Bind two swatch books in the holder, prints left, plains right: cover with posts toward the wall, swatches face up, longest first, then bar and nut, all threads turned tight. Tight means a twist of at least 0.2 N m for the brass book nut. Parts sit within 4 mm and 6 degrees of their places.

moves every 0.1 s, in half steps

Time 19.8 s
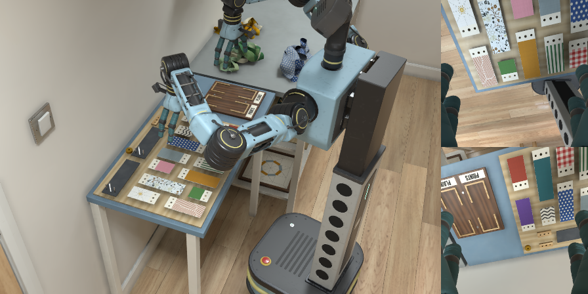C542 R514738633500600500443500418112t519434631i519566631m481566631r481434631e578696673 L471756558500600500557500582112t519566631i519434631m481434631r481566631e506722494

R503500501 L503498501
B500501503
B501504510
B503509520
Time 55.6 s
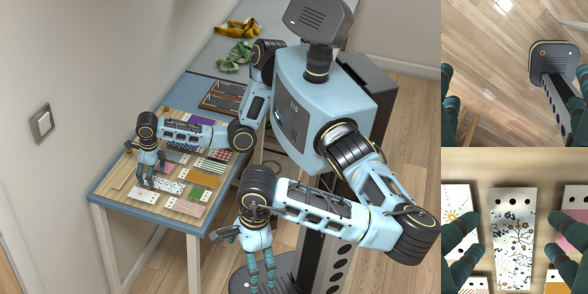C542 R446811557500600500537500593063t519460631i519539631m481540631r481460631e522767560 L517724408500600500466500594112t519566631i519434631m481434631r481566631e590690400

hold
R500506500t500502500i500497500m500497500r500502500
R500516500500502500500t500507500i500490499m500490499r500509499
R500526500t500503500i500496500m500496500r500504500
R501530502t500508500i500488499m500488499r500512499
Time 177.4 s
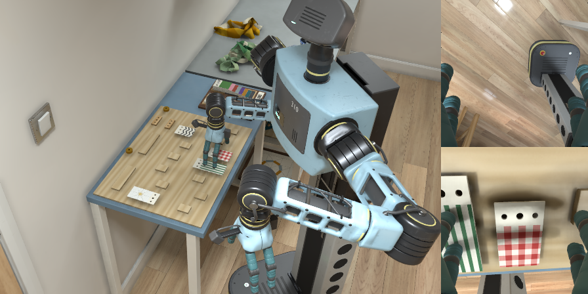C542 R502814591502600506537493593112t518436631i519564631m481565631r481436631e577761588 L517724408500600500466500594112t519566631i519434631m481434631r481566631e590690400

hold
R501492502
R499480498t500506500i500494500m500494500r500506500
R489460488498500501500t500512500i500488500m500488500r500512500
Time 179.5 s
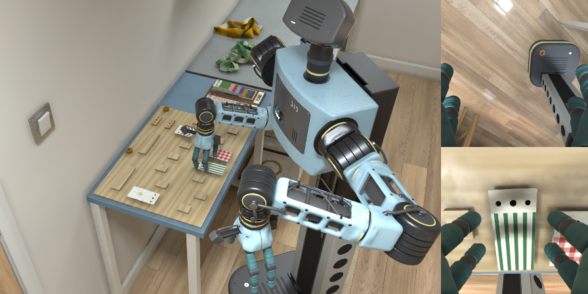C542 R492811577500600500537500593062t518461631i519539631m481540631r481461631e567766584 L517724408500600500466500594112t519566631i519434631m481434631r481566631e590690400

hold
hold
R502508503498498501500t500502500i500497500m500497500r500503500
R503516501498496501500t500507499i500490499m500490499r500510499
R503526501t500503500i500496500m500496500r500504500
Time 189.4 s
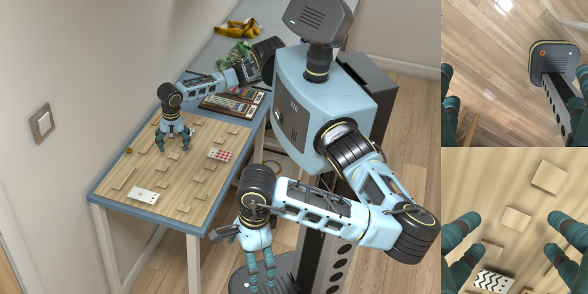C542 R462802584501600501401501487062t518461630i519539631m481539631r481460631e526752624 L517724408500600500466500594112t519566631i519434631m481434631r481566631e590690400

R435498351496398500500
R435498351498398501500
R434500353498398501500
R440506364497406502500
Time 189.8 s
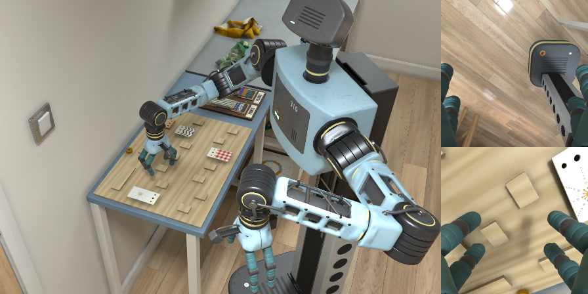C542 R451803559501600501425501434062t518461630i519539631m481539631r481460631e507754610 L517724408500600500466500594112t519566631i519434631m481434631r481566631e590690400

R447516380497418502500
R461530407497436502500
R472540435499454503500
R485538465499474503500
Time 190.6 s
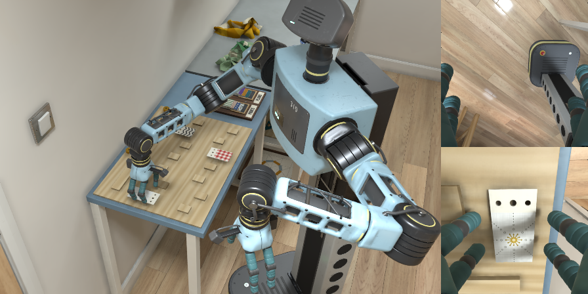C542 R442811539500600500462501408062t518461630i519539631m481539631r481460631e496754593 L517724408500600500466500594112t519566631i519434631m481434631r481566631e590690400

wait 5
R502498503
hold
hold
hold
R500506504t500501500i500499500m500499500r500501500
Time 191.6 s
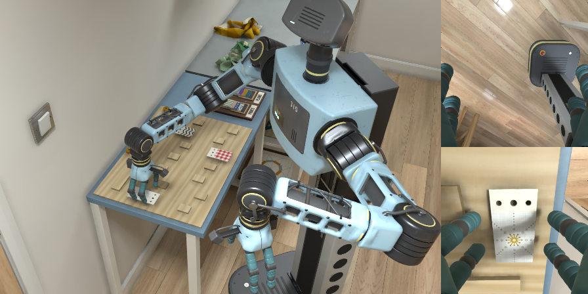C542 R442811539500600500462500408062t518461630i519539631m481539631r481460631e497754593 L517724408500600500466500594112t519566631i519434631m481434631r481566631e590690400

R500516504498500501500t500505500i500492500m500493500r500507500
R502526503t500501500i500499500m500499500r500501500
R501530502t500506500i500491499m500491499r500509499
R501526502t500499500i500502500m500501500r500499500
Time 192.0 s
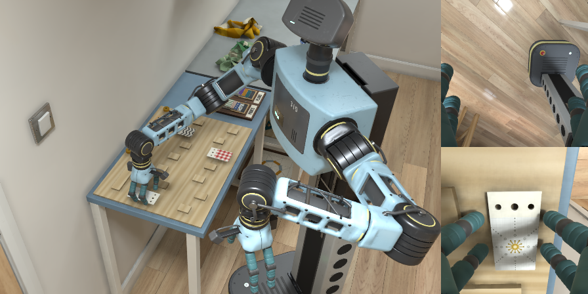C542 R442815540500600500462500408052t518465630i519533630m481534631r481466631e497754593 L517724408500600500466500594112t519566631i519434631m481434631r481566631e590690400

R501518502
R501510502t500497501
hold
hold
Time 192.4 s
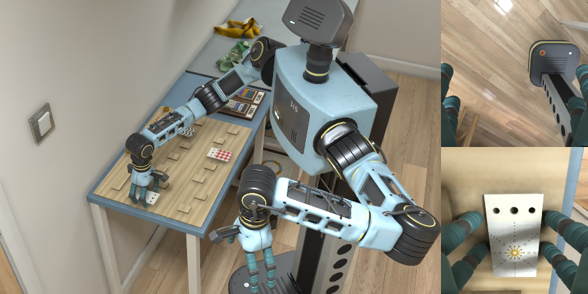C542 R442817540500600500462500408058t518462631i519537631m481536631r481463631e498755592 L517724408500600500466500594112t519566631i519434631m481434631r481566631e590690400

Rt500505500i500495500m500495500r500505500
Rt500510500
Rt500505500i500495500m500495500r500505500
Rt500505500i500495500m500495500r500505500
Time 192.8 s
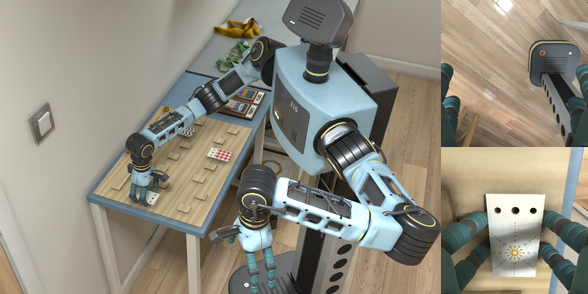C542 R442817540500600500462500408049t518468632i519533631m481532631r481467631e498755592 L517724408500600500466500594112t519566631i519434631m481434631r481566631e590690400

Rt500500499i500500501m500500501r500505500
Rt500506499i500493499m500493499r500507499
Rt500511498i500485497m500485497r500514497
Rt500514497i500478494m500477494r500520495
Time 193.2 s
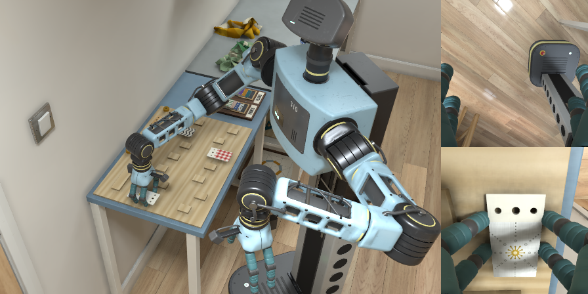C542 R442817540500600500462500408046t518470631i519532631m481532631r481469631e498755592 L517724408500600500466500594112t519566631i519434631m481434631r481566631e590690400

hold
Ri500479495m500479495
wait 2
R501490502
R502478503
R507458512500506500500
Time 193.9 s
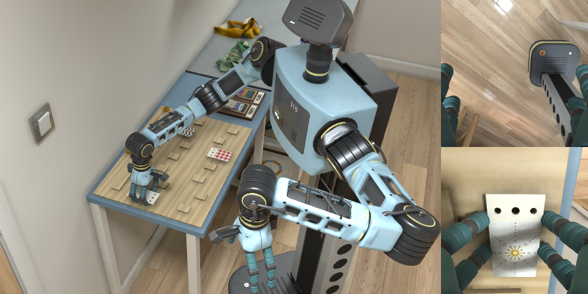C542 R442816540500600500462499408045t519470631i519532631m481531631r481470631e497755593 L517724408500600500466500594112t519566631i519434631m481434631r481566631e590690400

R512444525500516500500
R523438549500534500500
R535444577499550498500
R547462607501570497500
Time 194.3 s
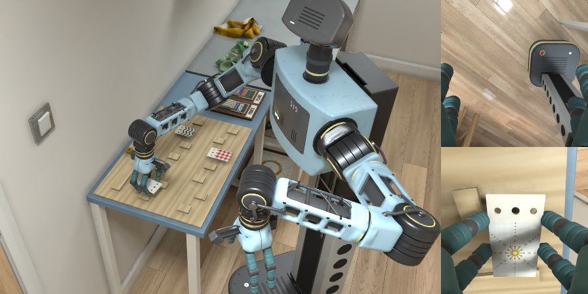C542 R445806546499600499448499415045t518470631i519532631m481531631r481470631e500754600 L517724408500600500466500594112t519566631i519434631m481434631r481566631e590690400

R558480628501584497500
R563492642501594497500e588496597
R564498648501598497500
R566500651502600499500
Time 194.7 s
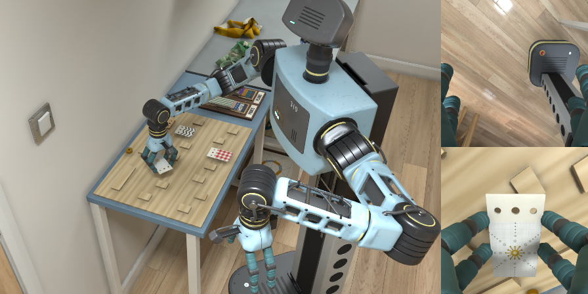C542 R454804568500600499413499451045t519470631i519532631m481531631r481470631e514753617 L517724408500600500466500594112t519566631i519434631m481434631r481566631e590690400

R566500651503600498500
R568500650503600498500e616478558
R568500650502600496500
R568502650503600498500
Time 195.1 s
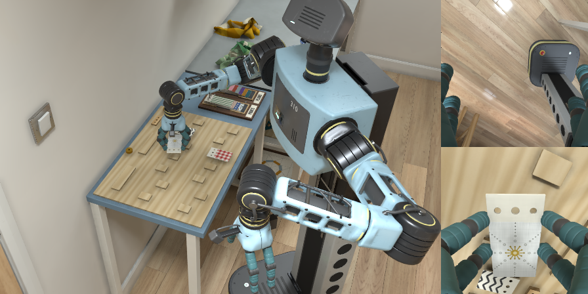C542 R465803592500600499400500506045t519470631i519532631m481531631r481470631e534749628 L517724408500600500466500594112t519566631i519434631m481434631r481566631e590690400

R568502650503600498500
R568502650503600498500
R569502652503600498500
R569502652503600498500
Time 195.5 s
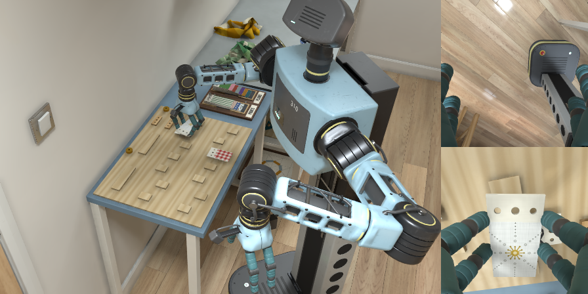C542 R476804617500600499419501559045t519470631i519532631m481531631r481470631e552749627 L517724408500600500466500594112t519566631i519434631m481434631r481566631e590690400

R569502652503602498500
R570502651503602498500
R570502651503602498500
R569502649503600498500
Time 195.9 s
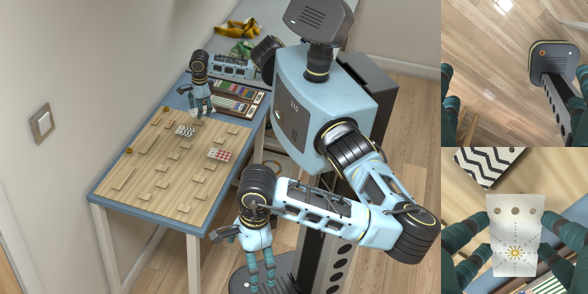C542 R487804642500600499465501594045t519470631i519532631m481531631r481470631e561751623 L517724408500600500466500594112t519566631i519434631m481434631r481566631e590689400

R567502646504598500500
R562502633504590500500
R555504616503578498500
R544506588503558498500
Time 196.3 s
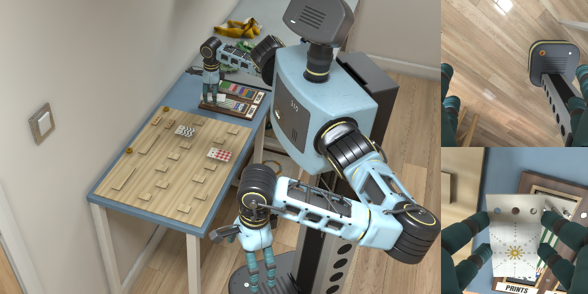C542 R498804664500600500517500599045t518470631i519532631m481531631r481470631e561752622 L517724408500600500466500594112t519566631i519434631m481434631r481566631e590690400

R530510561503542498500
R517512534
R509512516
hold
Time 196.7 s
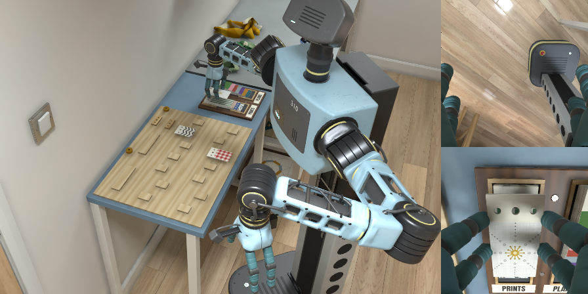C542 R501806672501600500535499594045t518470631i519532631m481531631r481470631e559752623 L517724409500600500466500594112t519566631i519434631m481434631r481566631e590690400

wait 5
R502500499
hold
hold
R500502500500502500500
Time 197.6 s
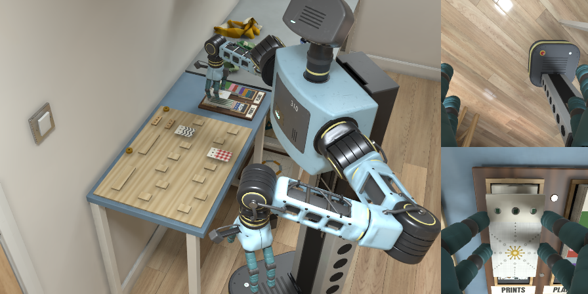C542 R502806672501600501535499594045t519470631i519532631m481531631r481470631e559752622 L517724408500600500466500594112t519566631i519434631m481434631r481566631e590689400

R500506500
R500510500
R502514499
hold
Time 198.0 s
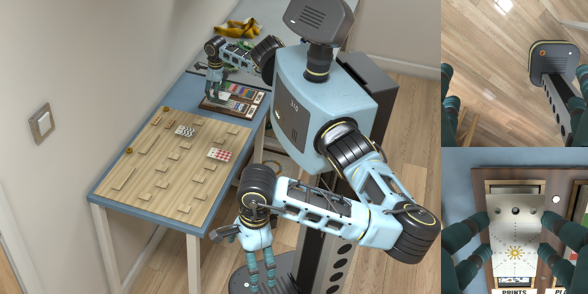C542 R502808672501600501536499593045t518470631i519532631m481531631r481470631e559752622 L517724408500600500466500594112t519566631i519434631m481434631r481566631e590689400

R502506499
R500502500499500503500
hold
hold
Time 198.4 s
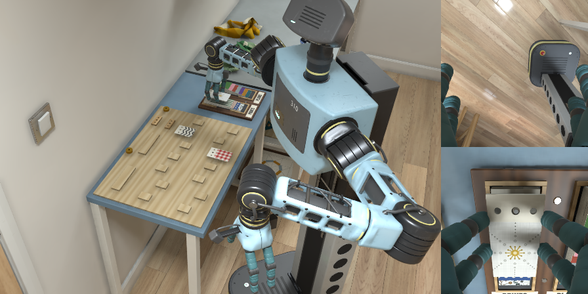C542 R501809672500600501536499593045t519470631i519532631m481531631r481470631e559752622 L517724408500600500466500594112t519566631i519434631m481434631r481566631e590689400

R503498501500500500500
hold
R503500501
R502504499
R500510500
R502520499
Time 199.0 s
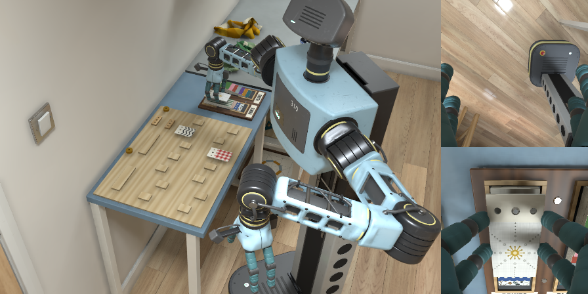C542 R501809672501600501536499593045t519470631i519532631m481531631r481470631e559753622 L517724408500600500466500594112t519566631i519434631m481434631r481566631e590689400

R502526499e498500501
R502526499
R500518500t500509498i500485497m500484496r500515497
R501510502t500503499i500495499m500495499r500505499
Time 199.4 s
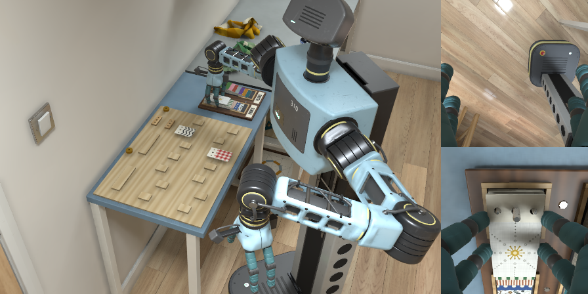C542 R502813672501600500536499593046t518470631i519532631m481531631r481469631e558753621 L517724408500600500466500594112t519566631i519434631m481434631r481566631e590689400

R501504502t500499500i500501500m500501500r500499500
Rt500497500i500503500m500503500r500497500
Rt500495500i500505500m500505500r500495500
Rt500494500i500506500m500505500r500495500
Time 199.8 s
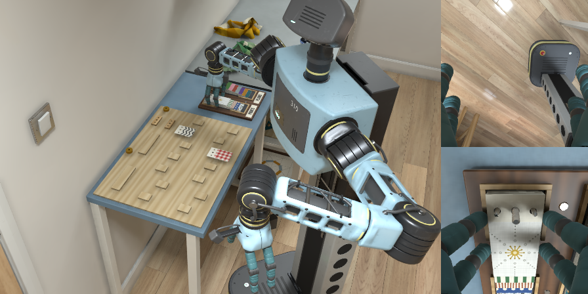C542 R501814672501600501536499593052t518467631i519535631m481534631r481466631e558753621 L517724408500600500466500594112t519566631i519434631m481434631r481566631e590689400

Rt500496500i500503500m500503500
Rr500498500
Ri500499500
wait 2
R502490499
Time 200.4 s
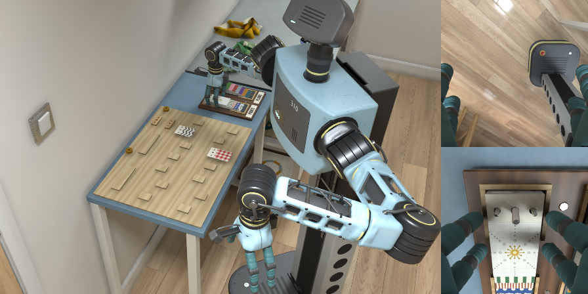C542 R501814672501600501536499593058t518463631i519537631m481537631r481463631e558753621 L517724408500600500466500594112t519566631i519434631m481434631r481566631e590689400

R502478499t500497500i500502500m500503500r500497500
R501460495
R503450485t500498500
R503452457r500499500
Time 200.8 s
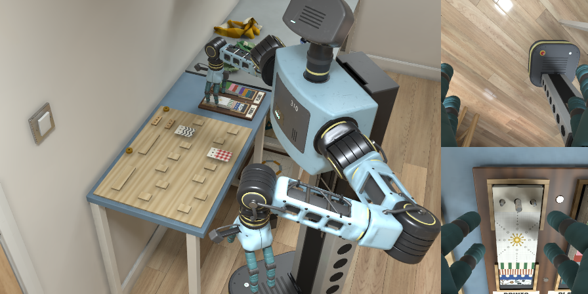C542 R502807671500600501536499593062t518460631i519539631m481539631r481461631e560752622 L517724409500600500466500594112t519566631i519434631m481434631r481566631e590689400

R505466428
R507482392
R511492362497502499500
R511498342e556522429
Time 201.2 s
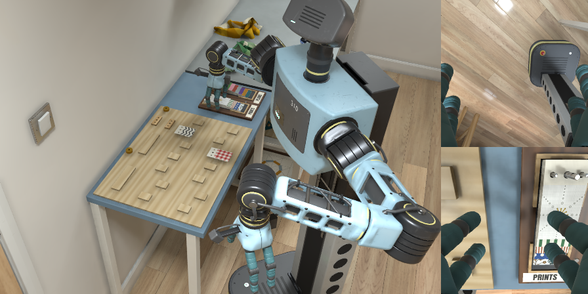C542 R503804653500600502536498593063t518460631i519539631m481539631r481461631e566755615 L517724409500600500466500594112t519566631i519434631m481434631r481566631e590689400

R512500332e554518425
R510502328e550514423
R512502327496502500500e545510421
R512502327e539508423
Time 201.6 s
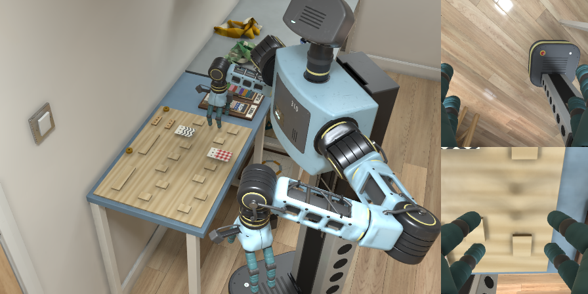C542 R504804624500600501537498593063t518460631i519539631m481539631r481461631e575757602 L517724408500600500466500594112t519566631i519434631m481434631r481566631e590689400

R511502330e536504426
R511504342e529502435
R509510359497502502500e524498442
R506522390
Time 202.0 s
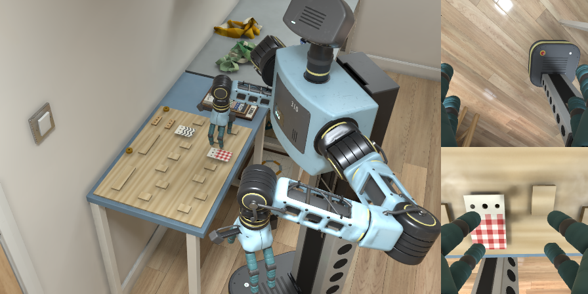C542 R505805599500600501538499593063t518460631i519539631m481539631r481461631e581758590 L517724408500600500466500594112t519566631i519434631m481434631r481566631e590689400

R504534422
R503536457
R502530480
hold
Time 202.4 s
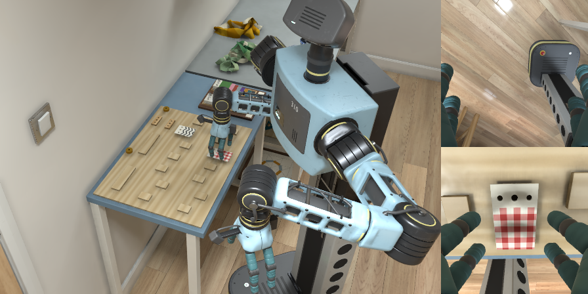C542 R506810591500600500538500593063t518460631i519539631m481539631r481461631e582757586 L517724408500600500466500594112t519566631i519434631m481434631r481566631e590690400

hold
R501502502
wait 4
R500500504
hold
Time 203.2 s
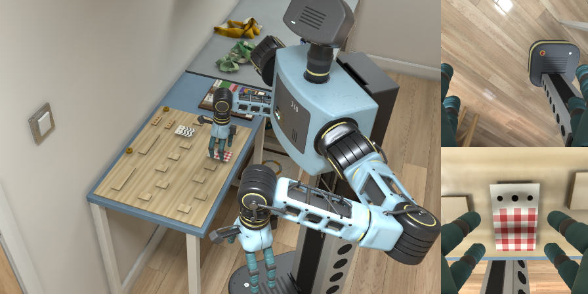C542 R506811591499600500538500593063t518460631i519539631m481539631r481461631e582757585 L517724408500600500466500594112t519566631i519434631m481434631r481566631e590690400

hold
R499500503
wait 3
R499502503t500503500i500496500m500496500r500504500
R496504505499498498500t500507499i500489499m500489499r500511499
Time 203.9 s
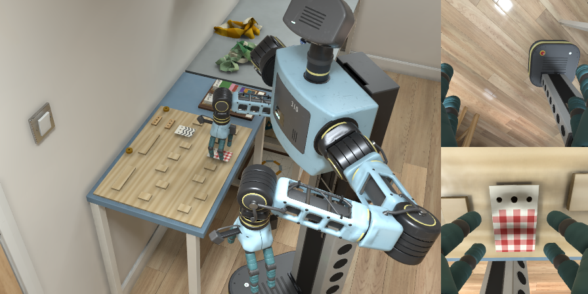C542 R505811591499600500538500593059t518462631i519537631m481538631r481462631e582757585 L517724408500600500466500594112t519566631i519434631m481434631r481566631e590690400

R496510505t500503500i500495500m500495500r500505500
R496516505t500499500i500502500m500501500r500499500
R497524502
R498528501
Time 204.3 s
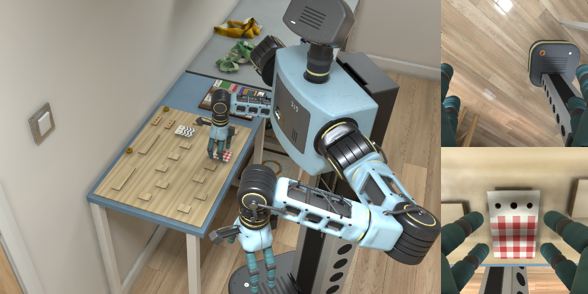C542 R505814591500600499537500593057t518463631i519536631m481536631r481464631e581758586 L517724408500600500466500594112t519566631i519434631m481434631r481566631e590690400

R501524502
R503520501
hold
R501506502
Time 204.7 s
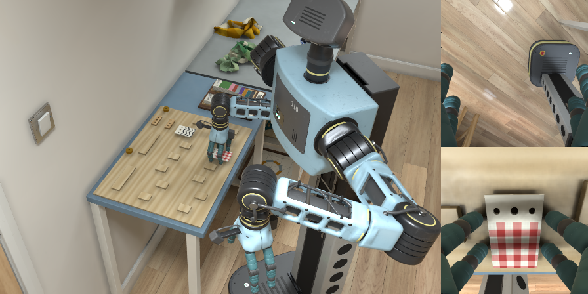C542 R505817591500600499537500593058t518463631i519537631m481536631r481464631e581759585 L517724408500600500466500594112t519566631i519434631m481434631r481566631e590690400

hold
Rt500505500i500495500m500495500r500505500
hold
Rt500505500i500495500m500495500r500505500
Rt500505500i500495500m500495500r500505500
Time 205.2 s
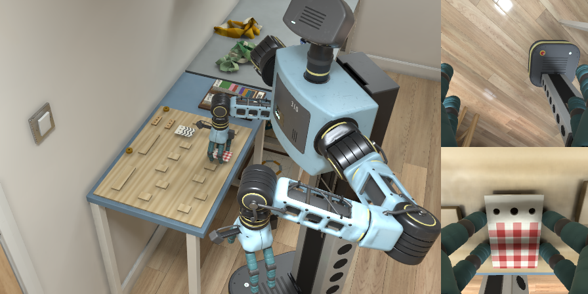C542 R505817591500600500537500593050t518468631i519533631m481533631r481468631e581759585 L517724408500600500466500594112t519566631i519434631m481434631r481566631e590690400

Rt500505500i500495500m500499500r500501500
Rt500502500m500495500r500504500
Rt500507499i500487498m500487498r500512498
Rt500512497i500480495m500479495r500520495
R501500502500500500500t500513497i500479495m500479495r500521495
Rr500520495
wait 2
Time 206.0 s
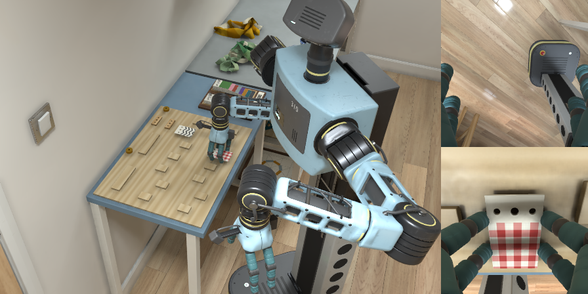C542 R505817591500600500537500593046t518470631i519531631m481531631r481470631e581759585 L517724408500600500466500594112t519566631i519434631m481434631r481566631e590690400

R501492502
R500480504
R499458514
R499442531e496498521
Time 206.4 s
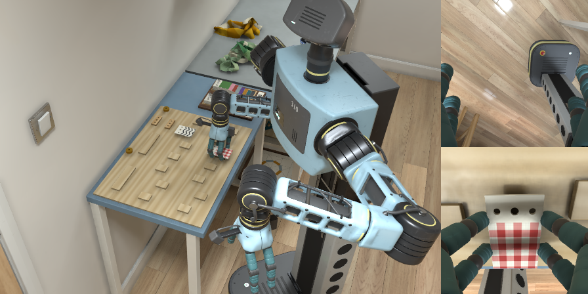C542 R505813592500600500537500593046t518470631i519531631m481531631r481470631e581758586 L517724408500600500466500594112t519566631i519434631m481434631r481566631e590690400

R499438558
R497446587
R495464620
R492482643
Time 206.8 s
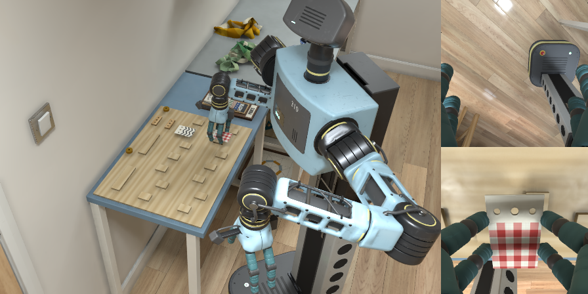C542 R504804607500600499537501593046t518470631i519531631m481531631r481470631e579758592 L517724408500600500466500594112t519566631i519434631m481434631r481566631e590690400

R492494659e470498568
R492498663e467494574
R492498666e463488576
R492498666e459486574
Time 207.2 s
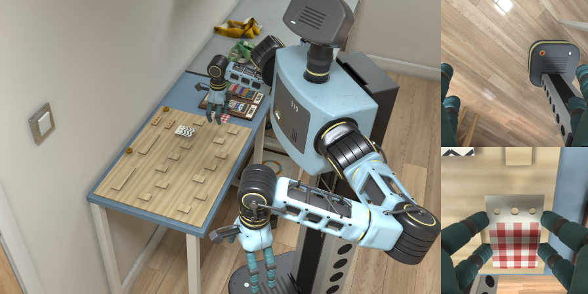C542 R503804634500600498537501593046t518470631i519531631m481531631r481470631e573758603 L517724408500600500466500594112t519566631i519434631m481434631r481566631e590690400

R493498665e455482574
R494500662e452478574
R494500651
R495502632
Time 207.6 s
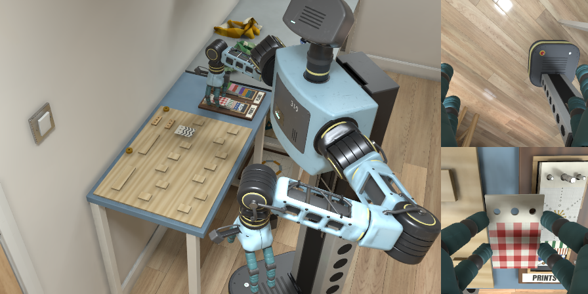C542 R502804660500600498537502593046t518470631i519531631m481531631r481470631e565755616 L517724408500600500466500594112t519566631i519434631m481434631r481566631e590690400

R496506601
R499510570504500500500
R500512539
R501512518
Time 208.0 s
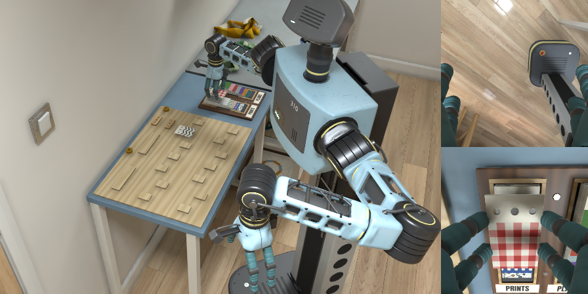C542 R501805672500600499537501593046t518470631i519531631m481531631r481470631e559752622 L517724409500600500466500594112t519566631i519434631m481434631r481566631e590690400

hold
R503504501503500501500
hold
hold
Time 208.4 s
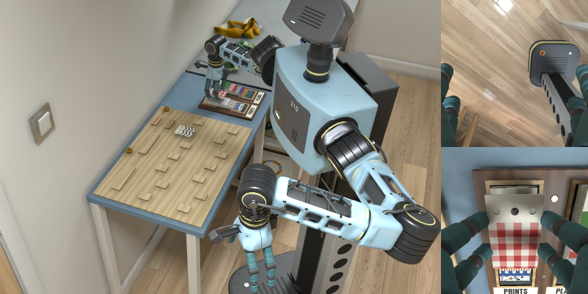C542 R501806672500600500537500593046t518470631i519531631m481531631r481470631e559752622 L517724408500600500466500594112t519566631i519434631m481434631r481566631e590690400

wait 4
R502498499
hold
hold
hold
R502502499
R502504499
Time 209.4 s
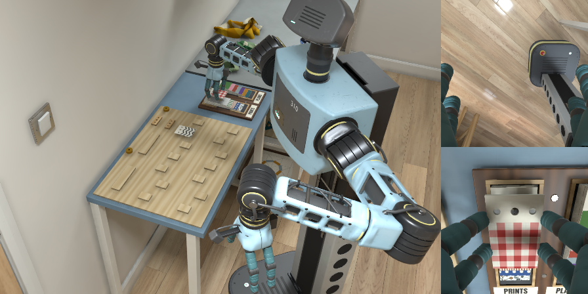C542 R501806672500600500537500593046t518470631i519531631m481531631r481470631e559752622 L517724408500600500466500594112t519566631i519434631m481434631r481566631e590690400

R500510500
R501514502
R501512502
hold
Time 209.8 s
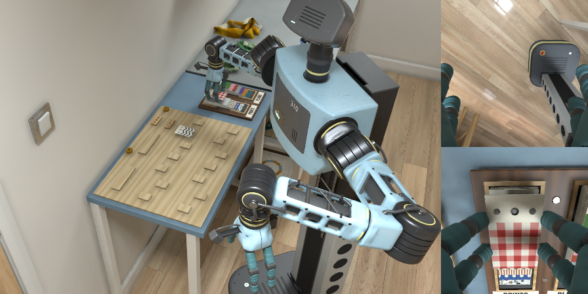C542 R501808672500600500537500593046t518470631i519531631m481531631r481470631e559752622 L517724408500600500466500594112t519566631i519434631m481434631r481566631e590690400

R502502499
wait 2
R502504499
R503508501
R503516501
